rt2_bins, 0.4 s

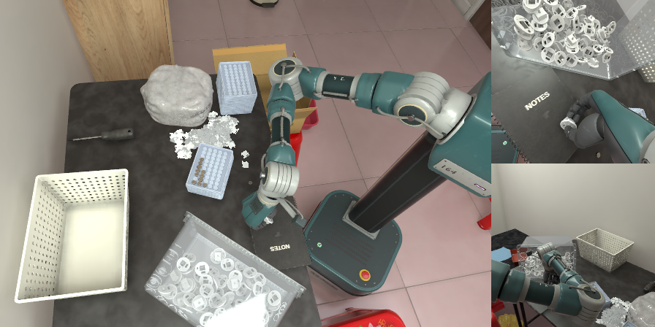R 371 -326 47, -41 19 -89, 80 -39 -45, 12, tips 16 35 123, 24 62 125, 6 61 125, -10 43 56, -22 42 51. Camera 731 -259 949, -45 -21 -87, -56 82 10

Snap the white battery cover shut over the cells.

0 147 154 137 101 88 108 255 128 128 128 128 128 128 128 128 128 128 128 128 128 128 128
